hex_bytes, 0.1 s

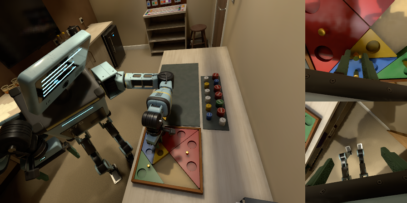R -431 494 213, 0 100 0, -78 0 -63, 110. L -92 713 390, 0 100 0, -47 0 -88, 27. Base. Camera 767, -12 70 70, 98 17 0

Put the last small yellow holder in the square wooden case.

8008008008008008000007DF79C764800800800ACE800800800
